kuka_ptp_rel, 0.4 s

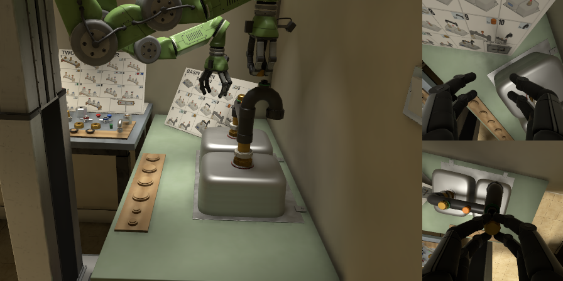R joints -21 17 87 11 116 152 -145, 545 -15 426, 0 0 -100, 22 -97 0, 2, tips 19 -10 145, 18 9 146, -18 9 145, -18 -10 146. L joints 30 -15 66 58 126 140 -118, 438 404 244, 0 0 -100, 83 -56 0, 58, tips 19 37 146, 18 -37 146, -18 -37 147, -18 37 147. Torso joints 784. Base. Camera 382 -1053 637, 3 92 -38, 100 -1 5

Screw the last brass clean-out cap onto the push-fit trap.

R: PTP_REL {A1 0.21, A2 3.69, A3 -6.86, A4 2.11, A5 2.28, A6 -2.73, A7 2.07}
R: GRIP(0.0)
L: PTP_REL {A1 0.03, A2 -0.16, A3 0.11, A4 0.11, A5 -0.02, A6 0.05, A7 -0.06}
L: GRIP(58.0)
